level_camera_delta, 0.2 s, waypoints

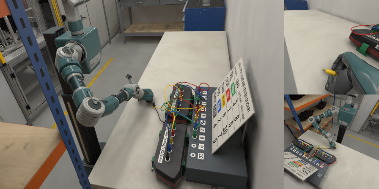R -62 787 1134, -20 85 49, 94 1 35, 8, tips 18 31 106, 18 64 107, 7 44 74, -10 40 66, -21 39 59. Base. Camera 788, -5 55 83, 100 10 0

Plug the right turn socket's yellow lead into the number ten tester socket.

R499506503500500500501t500499501i500501501m500500500r500500501l500500500
